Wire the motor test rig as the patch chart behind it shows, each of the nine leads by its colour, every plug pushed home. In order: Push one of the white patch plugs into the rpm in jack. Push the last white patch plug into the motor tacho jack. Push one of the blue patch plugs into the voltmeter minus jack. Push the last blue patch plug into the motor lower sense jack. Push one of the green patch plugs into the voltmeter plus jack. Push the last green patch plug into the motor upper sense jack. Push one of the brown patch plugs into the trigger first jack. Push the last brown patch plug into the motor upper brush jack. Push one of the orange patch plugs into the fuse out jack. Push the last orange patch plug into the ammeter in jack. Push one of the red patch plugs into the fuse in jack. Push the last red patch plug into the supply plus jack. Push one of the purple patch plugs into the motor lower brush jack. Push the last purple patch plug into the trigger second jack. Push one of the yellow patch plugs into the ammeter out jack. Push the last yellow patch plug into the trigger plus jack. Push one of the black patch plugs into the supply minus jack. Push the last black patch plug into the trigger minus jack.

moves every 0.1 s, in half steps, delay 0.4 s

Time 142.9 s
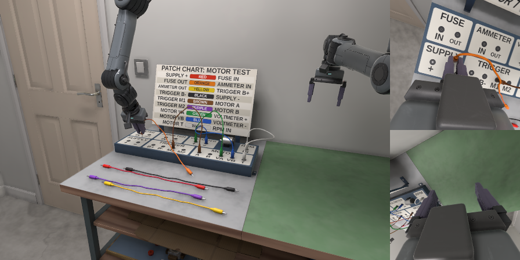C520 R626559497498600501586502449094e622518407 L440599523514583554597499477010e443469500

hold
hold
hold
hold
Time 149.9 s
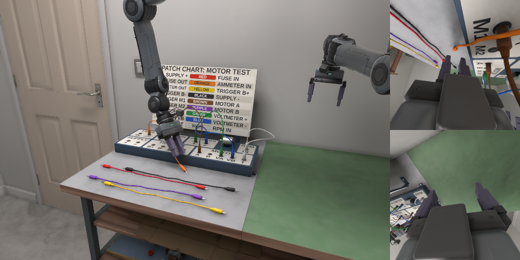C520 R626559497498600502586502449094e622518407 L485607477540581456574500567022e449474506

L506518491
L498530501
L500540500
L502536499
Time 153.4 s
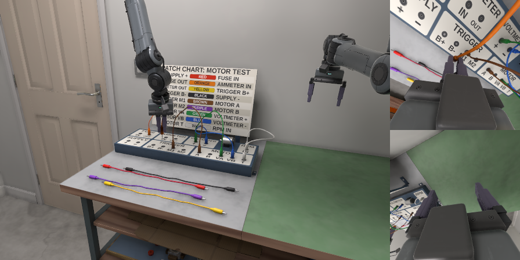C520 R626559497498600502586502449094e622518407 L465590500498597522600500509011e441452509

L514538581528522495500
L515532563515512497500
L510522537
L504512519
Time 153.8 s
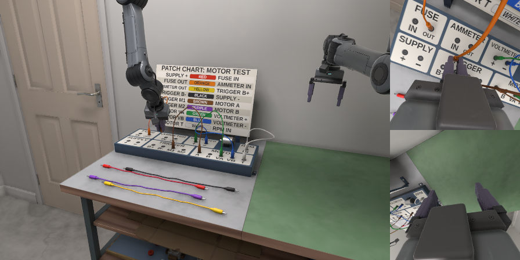C520 R626559497498600501586502449094e622518407 L462595518508586551599500484011e442463504

hold
hold
hold
hold
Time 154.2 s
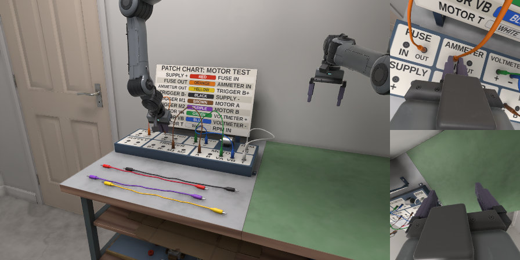C520 R626559497498600502586502449094e622518407 L465601530513580559597501477011e446472503

L500506500502500499500
L500512500
L502512499
L500510500
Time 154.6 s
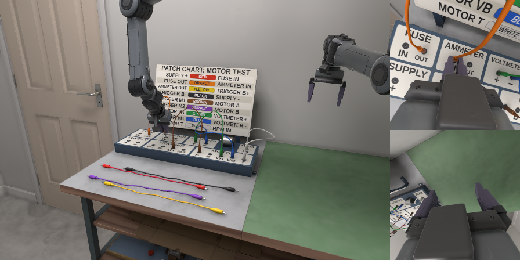C520 R626559497498600502586502449094e622518407 L465601530513580558597500477011e446472503

L498508501
L500510500
L500508497
hold
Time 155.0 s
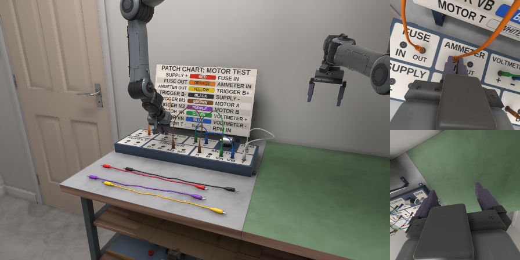C520 R626559497498600502586502449094e622518407 L465603530514580559597500477011e447474502

hold
L502510496498500501500
L503518493497500502500
L503522490496500501500
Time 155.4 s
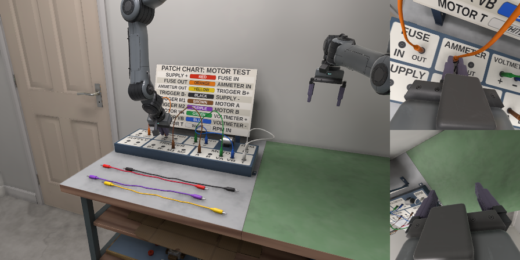C520 R626559497498600502586502449094e622518407 L465605530514579559597500477011e448476501

L505528489493502500500
L503526488
L505524487
hold
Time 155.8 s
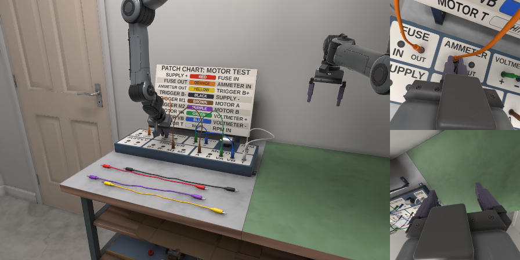C520 R626559497498600502586502449094e622518407 L465606530513579559597501477011e448477501

hold
L503512493494500502500
L500500500498500501500
L498498501
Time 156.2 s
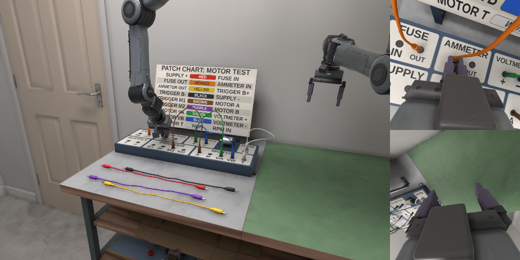C520 R626559497498600502586502449094e622518407 L465607530514579560597500477011e449479500

hold
hold
hold
L500498500500500500511
hold
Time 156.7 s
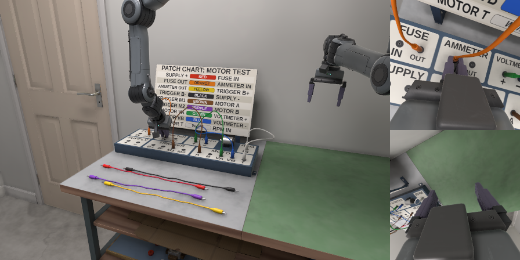C520 R626559497498600502586502449094e622519407 L465607530514579560597501477011e448478500

hold
hold
hold
hold
L497496492
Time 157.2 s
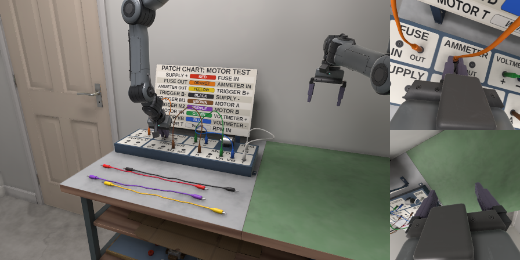C520 R626559497498600502586502449094e622518407 L465607530514579559597500477014e448478500

L494486477
L487476458500512500500
L480470438500530500500
L473468428498542501500
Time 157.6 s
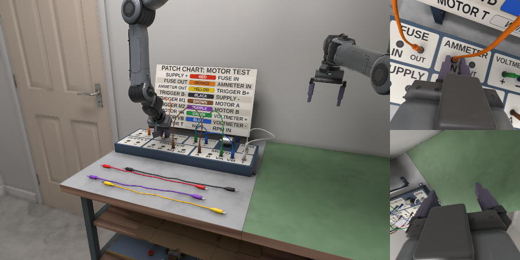C520 R626559497498600502586502449094e622518407 L465606530514579559597500477022e448478500

L469472426496546501500
L468476434492546506500
L468482442482544513500
L467488450477542519500
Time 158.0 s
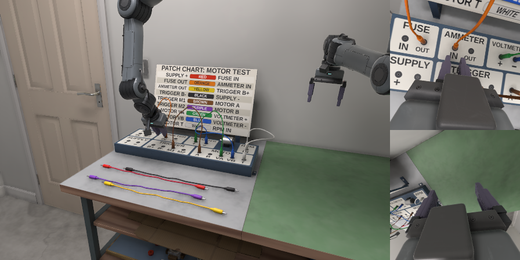C520 R626559497498600502586502449094e622518407 L462601519522580556593501462022e445474499

L465490454476540525500
L466492453475540527500
L466494456478538528500
L464496460480538531500
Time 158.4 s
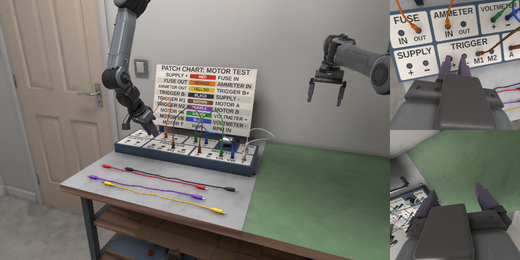C520 R626559497498600502586502449094e622518407 L454596505533586538574501433022e442467500

L462498461482538533500
L463500465483536534500
L462504468487534536500
L464506470491534539500
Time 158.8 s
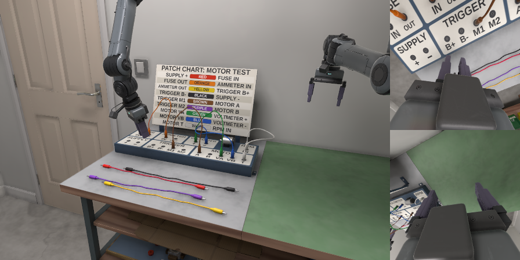C520 R626559497498600502586502449094e622518407 L447594495521597514551501414022e441457507

L462506468491536539500
L462508471493534539500e511526505
L461512473497534541500
L463516475500534542500
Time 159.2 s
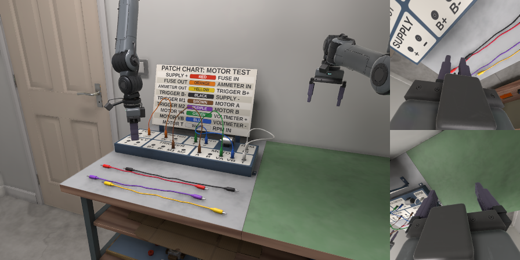C520 R626559497498600502586502449094e622518407 L438595487496600500525501403022e441452510

L460518472502532540500
L461522476506532540500
L465528478509534540500
L469532480510530537500
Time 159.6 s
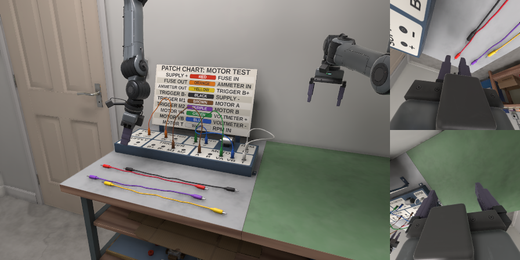C520 R626559497498600502586502449094e622518407 L430597481466594501498500400022e443458510

L474536484510524535500
L483536490510516527500
L493534493507506517500
L495524496
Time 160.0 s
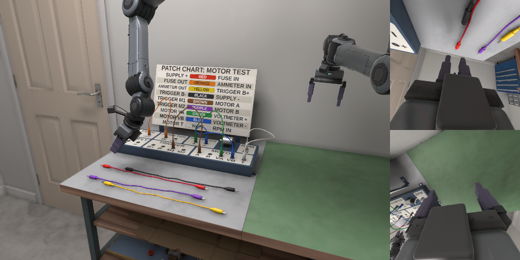C520 R626559497498600501586502449094e622518407 L421602476442580517472500404022e448473505

hold
hold
hold
hold
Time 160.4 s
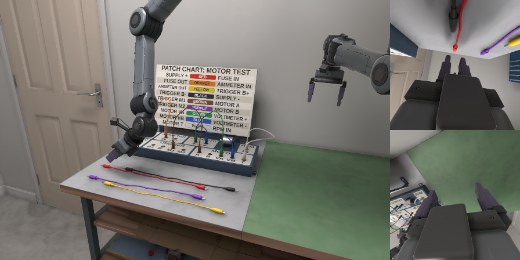C520 R626559497498600501586502449094e622518407 L418610474431567527463500407022e455489495

L473520514500498500500
L451538528500496500500
L464534518
L491524504
L502518499
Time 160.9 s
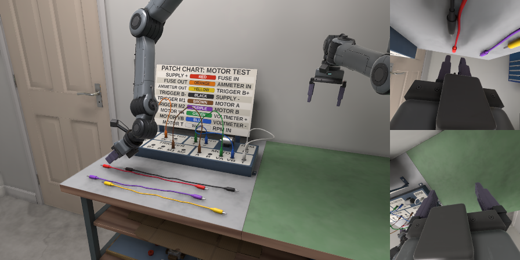C520 R626559497498600502586502449094e622518407 L418610474431567527463500407022e456490494

L500512500
L498504501
hold
L503500500500500500478
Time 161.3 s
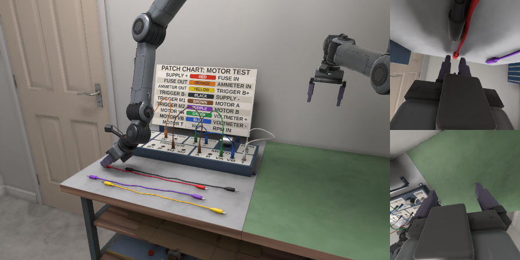C520 R626559497498600501586502449094e622518407 L411617477430567526465500406022e459494490

hold
L500500500
hold
hold
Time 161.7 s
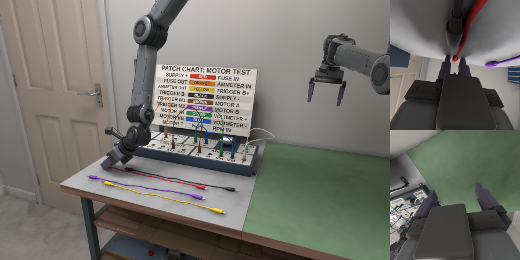C520 R626559497498600502586502449094e622518407 L411619477431567526465500406022e460496489

hold
hold
hold
L500484503
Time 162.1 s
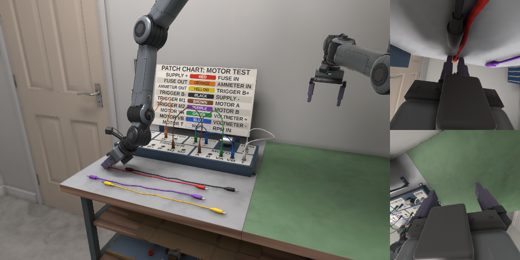C520 R626559497498600502586502449094e622518407 L411619477430567526465500406012e460496489

L501466504499498496500
L500454510496488483500
L499452513492478471500
L501454519490470465500
L508460521491468460500
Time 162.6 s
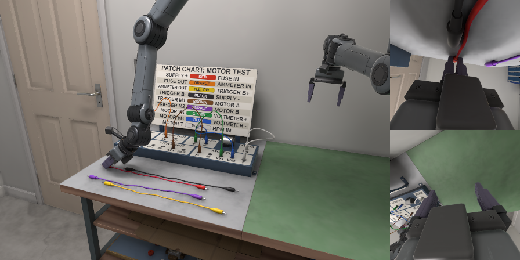C520 R626559497498600501586502449094e622518407 L411617477430567526465500406010e459495490

L510466525494468457500
L510468525496468456500
L510472527497466458500
L512476531500466458500
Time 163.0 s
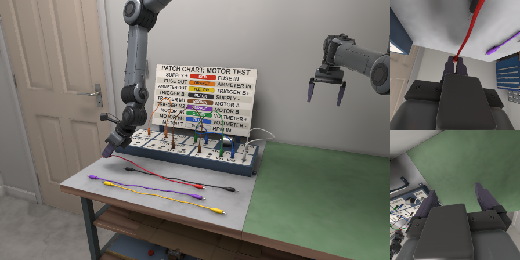C520 R626559497498600502586502449094e622518407 L411607480441580513479500402010e448477501

L512480531504466458500
L513480532508466460500
L512482533509468461500
L514486537511466460500
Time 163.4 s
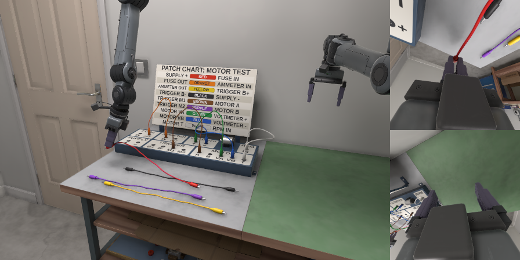C520 R626559497498600502586502449094e622518407 L414600486468595499504500400010e443461507

L516488536515466462500
L517488537517466466500
L516490540520464466500
L517492542521464468500
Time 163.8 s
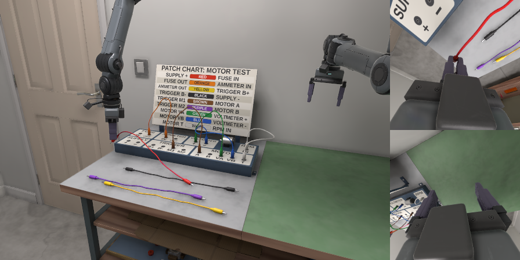C520 R626559497498600502586502449094e622518407 L417596493498600499529500404011e441455507

L517494542522464469500
L518496546525462473500
L518498549526460474500
L517500552527460479500
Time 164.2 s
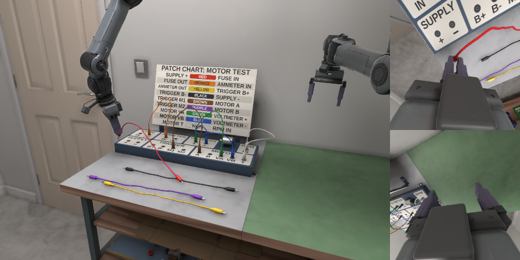C520 R626559497498600502586502449094e622518407 L420593502524596515554500416011e440460501

L518504556523458484500
L521506564517454490500e509512506
L522512573509450496500
L521518578503450500500
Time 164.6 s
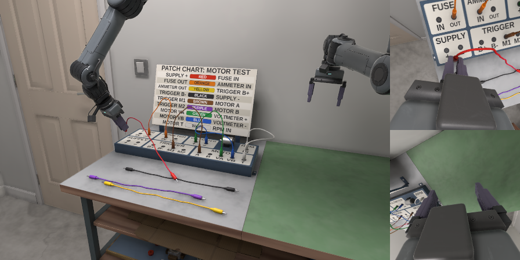C520 R626559497498600501586502449094e622518407 L424592512536584540575499434011e440471489

L521526574500458500500
L516532567500466500500
L510530552498480501500
L507522534
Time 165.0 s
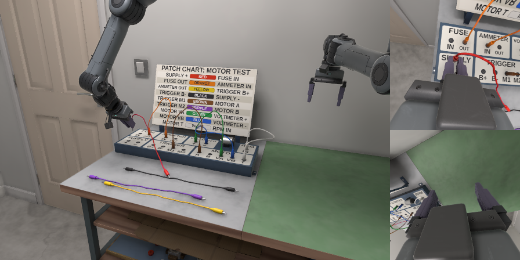C520 R626559497498600502586502449094e622518407 L428593526525575561593499464011e442474488

L502512516
hold
hold
hold
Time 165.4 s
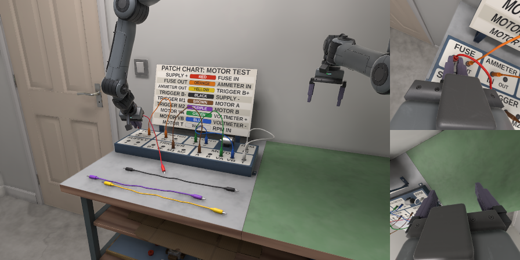C520 R626559497499600502586502449094e622518407 L432600541508575566599499489011e444475494

hold
L500506500501500502500
L500512500504500502500
L500512500
L502510499
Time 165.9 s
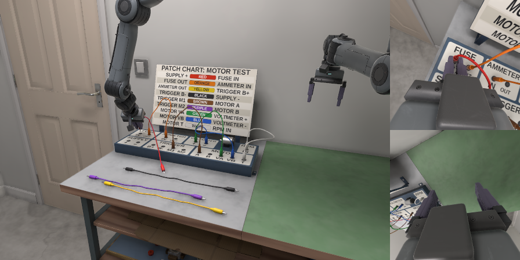C520 R626559497498600502586502449094e622518407 L432601543508575565599499489010e445476494

L500508500
L502510499
L502508499
hold
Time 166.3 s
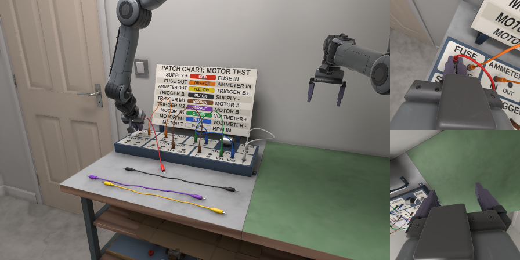C520 R626559497498600501586502449094e622518407 L432603542507574567599500489010e446479492

hold
L502514496496500501500
L503522493
L505526489494500499500
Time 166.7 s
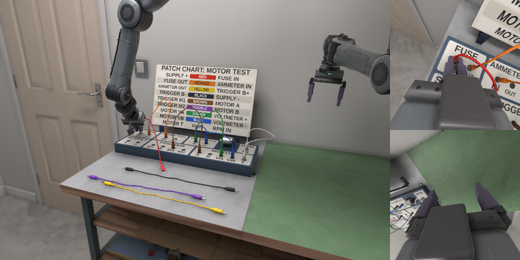C520 R626559497498600502586502449094e622518407 L432604543507574567599500489010e447481491

L507532485493500500500
L508534484491500501500
L508528484
hold
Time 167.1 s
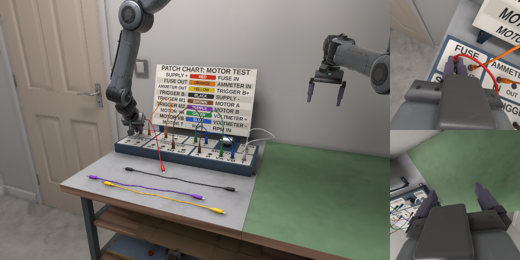C520 R626559497498600502586502449094e622518407 L432606543507574567599500489011e448483491

hold
L504512492493498500500
L500500500497500500500
L498496501
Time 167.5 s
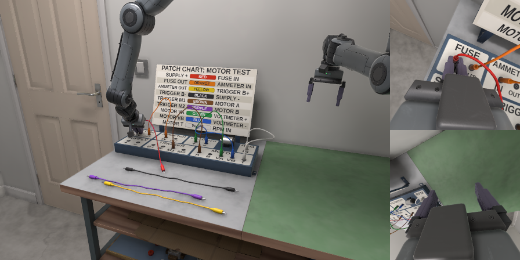C520 R626559498498600502586502449094e622518407 L432607543507574567599500489011e450485489

L498496501500500500500
hold
hold
L500500500500500500500
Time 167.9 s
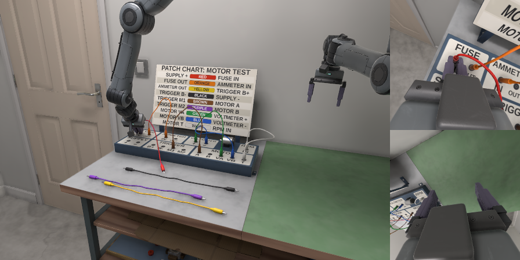C520 R626559497498600501586502449094e622518407 L432607543507574567599500489011e449484490

hold
hold
hold
L500500500500500500511
hold
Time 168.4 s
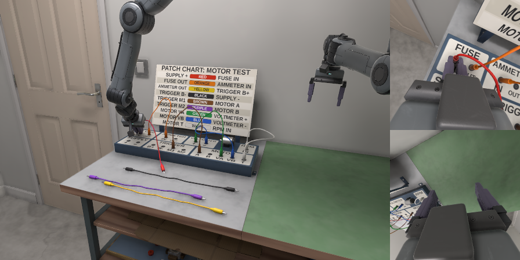C520 R626559497498600502586502449094e622518407 L432607543507574566599500489011e449484490

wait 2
L499500498
L497492485
L496484466
L492478437
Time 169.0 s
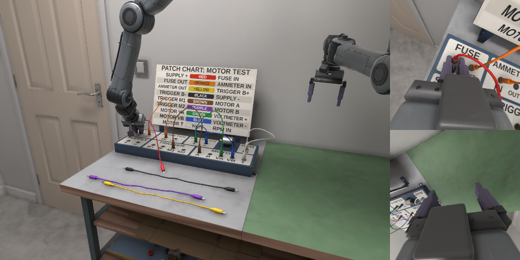C520 R626559497498600502586502449094e622518407 L432607543507574566599500489022e449484490

L488474408
L487480386
L487488382496496501500
L490494397478488501500e480468502
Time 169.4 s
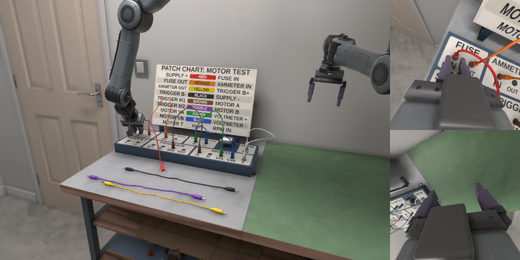C520 R626559497498600502586502449094e622518407 L432605539507574566599500489022e447482489

L492496420463478500500
L495494442454474501500
L504494443450474499500
L511492450450474496500
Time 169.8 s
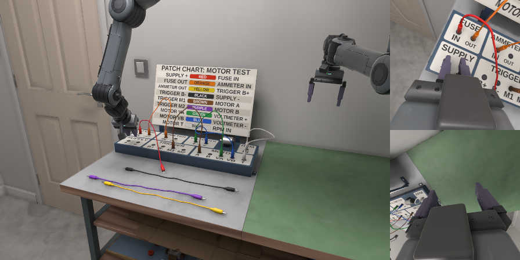C520 R626559497498600501586502449094e622518407 L429601516506576565600501490022e442477482

L517492456451472493500
L525492460451472490500
L532492462452474488500
L543492467451474486500
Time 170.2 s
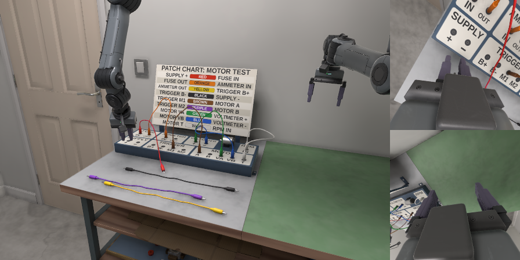C520 R626559497498600502586502449094e622518407 L428600500497592538600500508022e438463494

L553490467451472483500
L564492469453472479500
L572496470455472478500
L581506472455472475500
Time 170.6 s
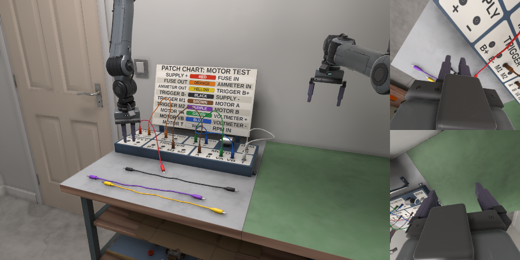C520 R626559497498600502586502449094e622518407 L434598491499600503596500529022e439454504

L583518475457474474500
L569538480465478478500
L554556486474482481500
L536556492486490488500
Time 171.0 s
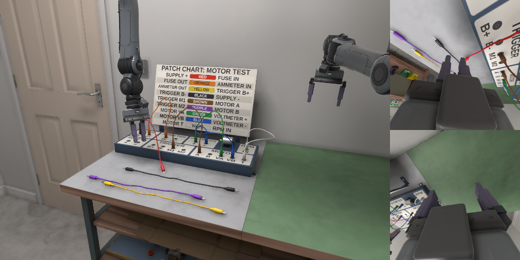C520 R626559497498600502586502449094e622518407 L447596483517594470588500548022e440455506

L518544497495496496500
L501526502
hold
hold
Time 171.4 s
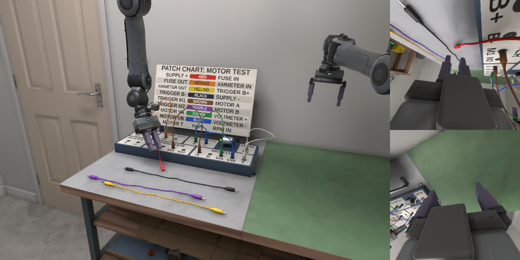C520 R626559497498600502586502449094e622518407 L462604479539578452578500563022e446472502

hold
hold
L508504487504512502500
L515510472508526504500
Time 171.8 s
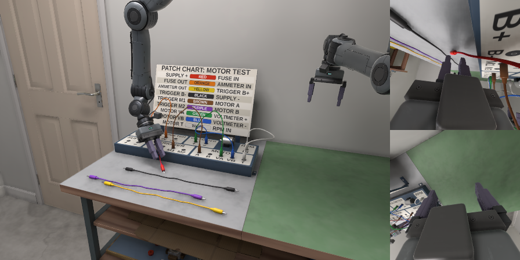C520 R626559497498600502586502449094e622518407 L465611478541577451577500564022e450481500

L520516469508530504500
L517522473506526505500
L510524483504516502500e516516506
L504522495501506502500e515518504
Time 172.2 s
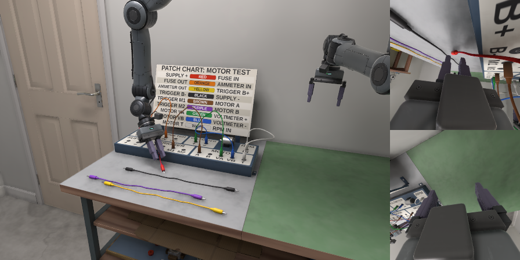C520 R626559497498600502586502449094e622518407 L466611476537578450581500559022e450480500

L500516503
L500510500500500500500
hold
hold
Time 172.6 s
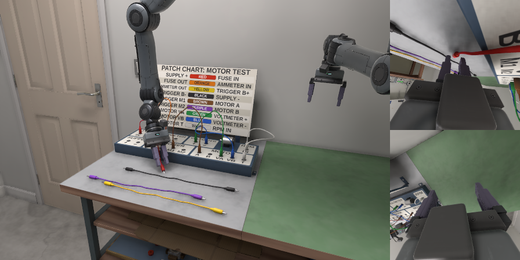C520 R626559497498600501586502449094e622518407 L468616472527581448589500545022e452482501

L500500500500500500478
hold
hold
hold
hold
